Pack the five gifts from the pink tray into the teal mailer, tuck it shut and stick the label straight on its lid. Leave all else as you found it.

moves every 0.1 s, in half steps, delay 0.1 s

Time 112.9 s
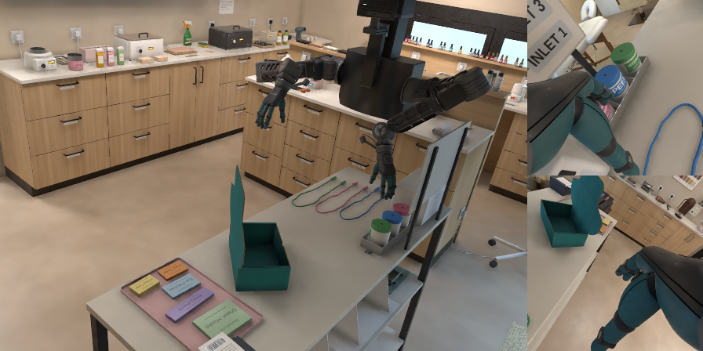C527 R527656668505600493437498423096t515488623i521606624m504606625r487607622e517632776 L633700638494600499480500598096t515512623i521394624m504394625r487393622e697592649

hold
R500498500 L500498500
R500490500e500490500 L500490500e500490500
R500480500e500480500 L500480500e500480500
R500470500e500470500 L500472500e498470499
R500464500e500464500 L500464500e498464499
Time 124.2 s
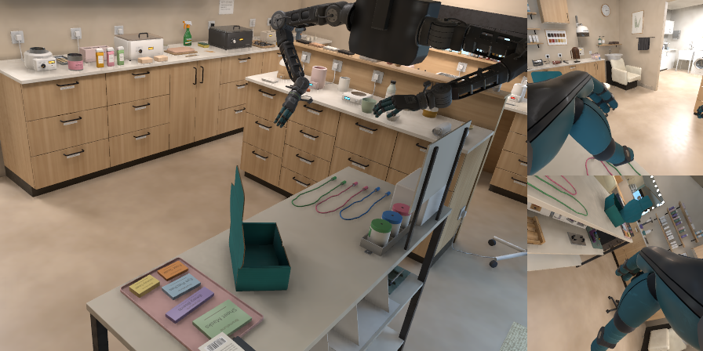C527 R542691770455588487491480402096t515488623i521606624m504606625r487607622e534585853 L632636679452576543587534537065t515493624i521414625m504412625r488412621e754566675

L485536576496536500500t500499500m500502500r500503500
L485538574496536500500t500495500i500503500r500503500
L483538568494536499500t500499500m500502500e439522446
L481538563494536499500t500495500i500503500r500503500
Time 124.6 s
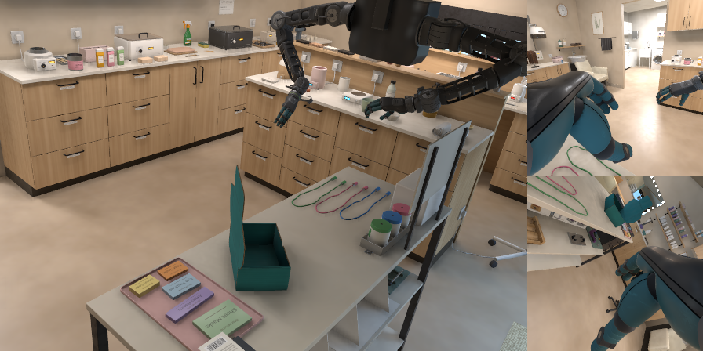C527 R542691770455588486491480402096t515488623i521606624m504606625r487607622e534585853 L630644696465578552593535511058t515489624i521417625m504414625r488415621e744569664

L480538557492536498500t499499500m500502500
L479536550492536498500t500497500i500502500r500503500
L479538543490536497500t500489499i500507500m500504500r500504500
L478538536490534497500t500499500i500502500m500505500r500503500
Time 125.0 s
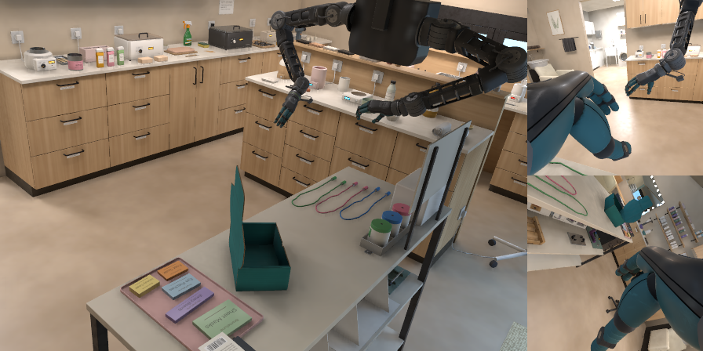C527 R542691770455588486491480402096t515488623i521606624m504606625r487607622e533585853 L626653708481581555593534483052t515485624i521419625m504416625r488418621e728573652

L478538531488534498500t500496500i500503500m500502500r500503500
L478538527488534498500t500504500m500504500
L478540524488534498500t500501500i500502500m500504500r500503500
L478540515486534497500t500498500i500502500m500501500
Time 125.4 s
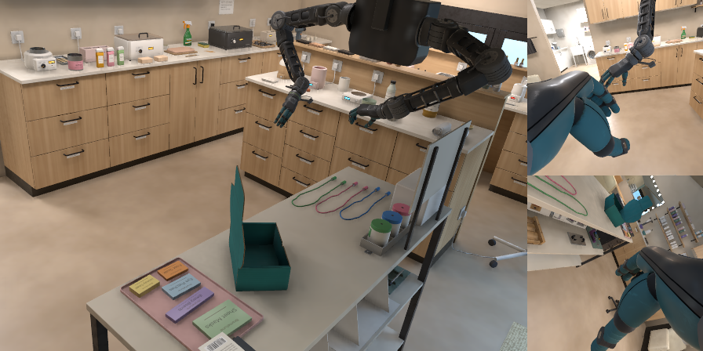C527 R542691770455588486491480402096t515488623i521606624m504606625r487607622e534585853 L622661715496586551585529457044t515481624i521423625m504420625r488422621e707575644

L480540507484534496500t500499500m500502500
L483534502486528497500t500496500i500503500r500502500
L487524502489520499500t500501500i500501500m500502500
L494514503494510499500t500501500m500502500
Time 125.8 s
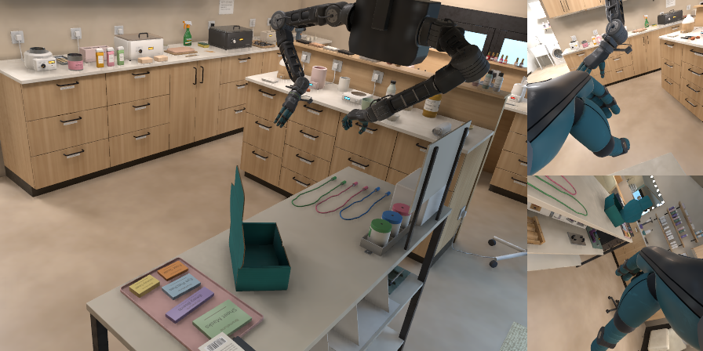C527 R542691770455588486491480402096t515488623i521606624m504606625r487607622e534585853 L618670717509591541573522435040t515480624i521426625m504424625r488424622e685574642

L497504501
hold
hold
L500500500
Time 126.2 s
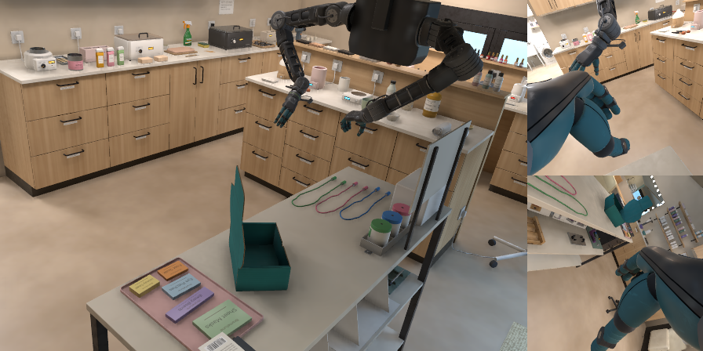C527 R542691770455588486491480402096t515488623i521606624m504606625r487607622e533585853 L618672717512592538570519431040t515481624i521426625m504426625r488425622e681573642

B502500501
B505500503
B509500506
B514500510
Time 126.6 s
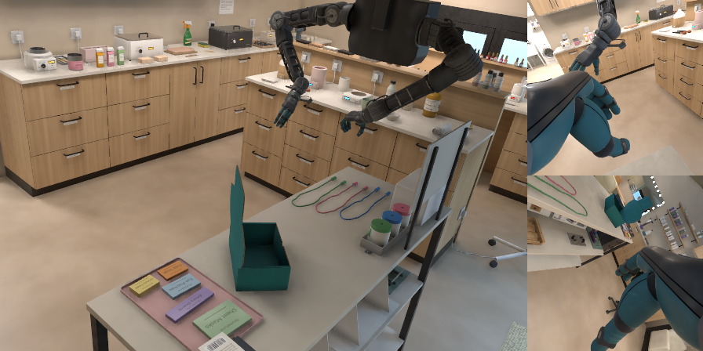C527 R541691768455588486491480402096t515488623i521606624m504606625r487607622e533585852 L617672716511592538571519432040t515481624i521426625m504426625r488425622e681573642

B519500513
B523499515
B527499517
B532499520
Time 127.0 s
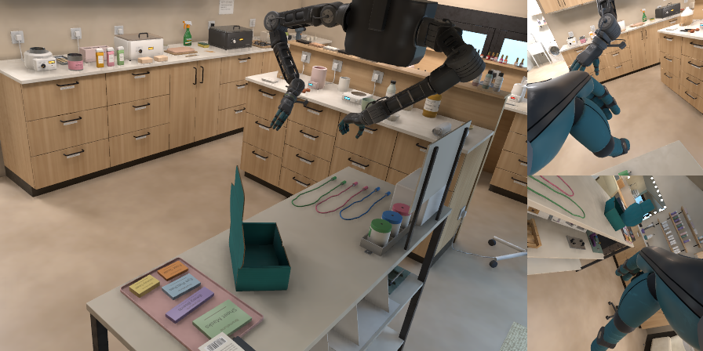C527 R536691757456588484495480402096t515488623i521606624m504606625r487607622e525585842 L614672708510592538573519435040t515481624i521426625m504426625r488425622e681573637

B536498523
B540497526
B543496528
B547495530
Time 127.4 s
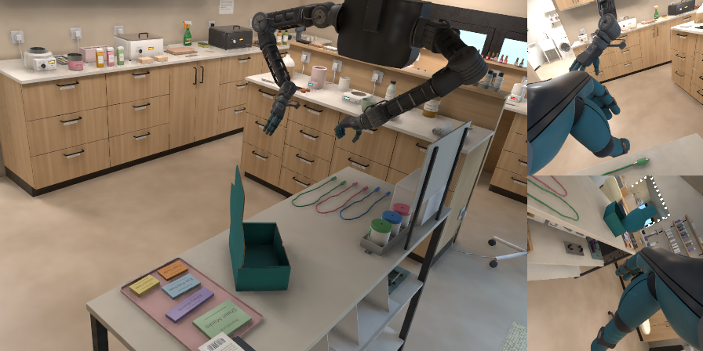C527 R526691737457588481502480402096t515488623i521606624m504606625r487607622e510585822 L607672694507592539578519440040t515481624i521426625m504426625r488425622e679573629

B551493532
B555491534
B558490536
B560488537
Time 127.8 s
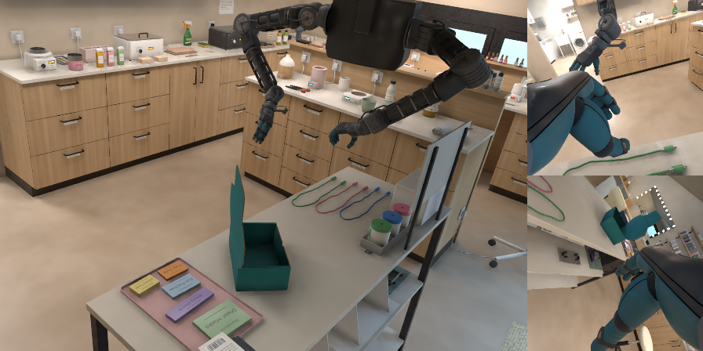C527 R513691710459588477512480403096t515488623i521606624m504606625r487607622e490585793 L598672675503592539583519448040t515481624i521426625m504426625r488425622e677573617

B563485539
B565482540
B567480541
B568478542
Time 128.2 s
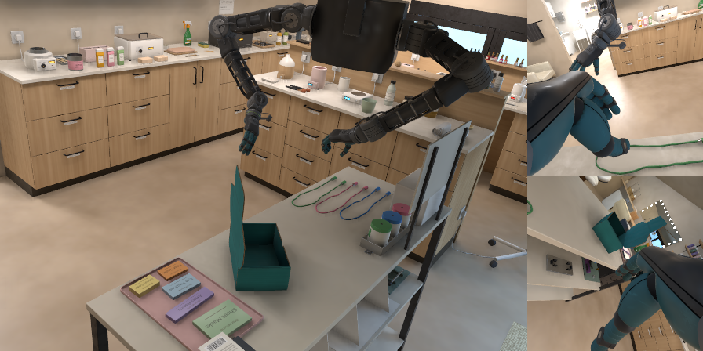C527 R498691676462588472523480405096t515488623i521606624m504606625r487607622e466585757 L587672651498592539589519458040t515481624i521426625m504426625r488425622e672573603

B568474543
B568471544
B569470544
B568468544
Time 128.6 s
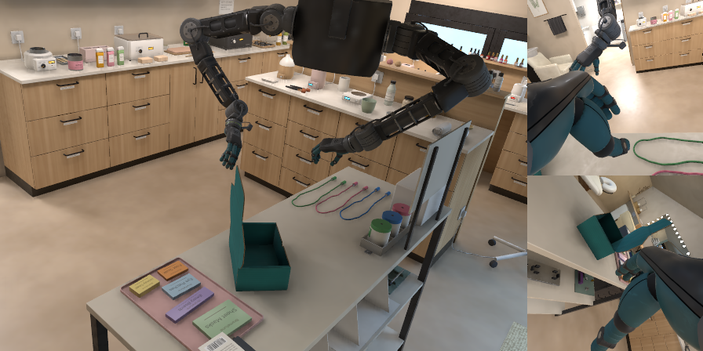C527 R483691639466588468536480409096t515488623i521606624m504606625r487607622e441585715 L574672626493592539593519470040t515481624i521426625m504426625r488425622e666573590

B566465544
B565462544
B563461544
B561460543
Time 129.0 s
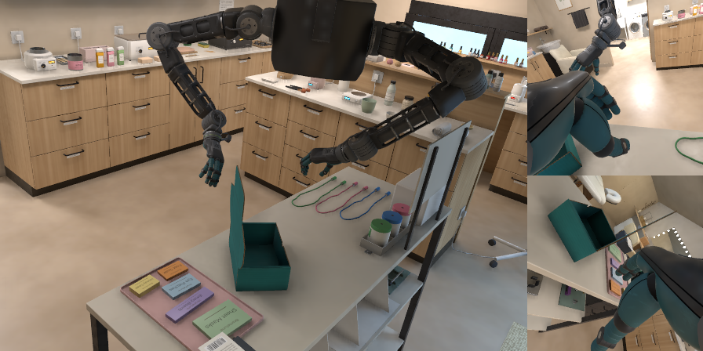C527 R469691602470588463547480414096t515488623i521606624m504606625r487607622e418585671 L561672601488592537597519483040t515481624i521426625m504426625r488425622e657573577

B558459542
B555458541
B551458540
B548458538
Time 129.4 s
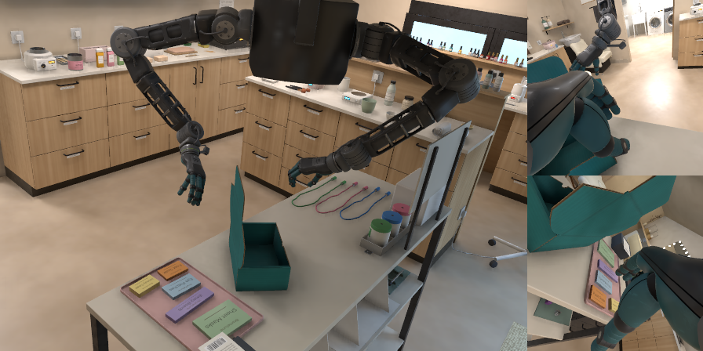C527 R458691568475588460558480421096t515488623i521606624m504606625r487607622e398585629 L549672579483592536598519495040t515481624i521426625m504426625r488425622e648573566

B545459537
B541460535
B537461534
B534463532
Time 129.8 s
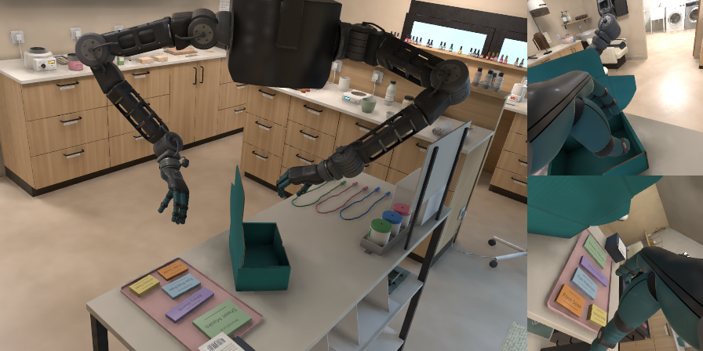C527 R449691540480588457566480428096t515488623i521606624m504606625r487607622e383585593 L539672561480592534598519506040t515481624i521426625m504426625r488425622e638573559

B531465529
B528467527
B524470525
B521472522
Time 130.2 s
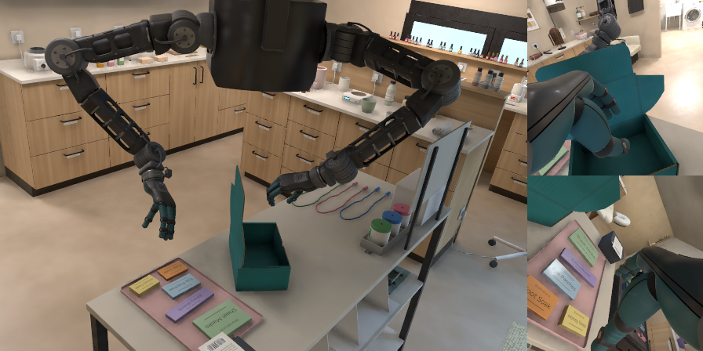C527 R444691519484588456572480434096t515488623i521606624m504606625r487607622e373585565 L531672548477592532597519515040t515481624i521426625m504426625r488425622e630573554

B518475519
B515479517
B512483515
B510486512
